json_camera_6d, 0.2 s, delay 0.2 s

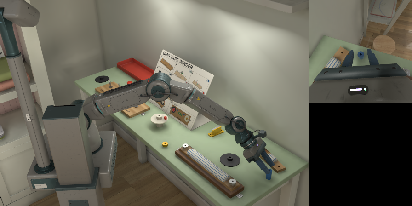R 474 266 1572, 63 77 3, -53 47 -70, 42. Base. Camera 1141, -6 -85 -53
{"arm": {"position": [0.474, 0.266, 1.572], "rotation": [0.561, -0.426, -0.710, -0.535, 0.468, -0.704], "gripper": 0.042}, "base": [0.000, 0.000, 0.000]}

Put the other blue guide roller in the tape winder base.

{"arm": {"position": [0.477, 0.284, 1.584], "rotation": [0.561, -0.426, -0.710, -0.535, 0.468, -0.704], "gripper": 0.034}, "base": [0.000, 0.000, 0.000]}
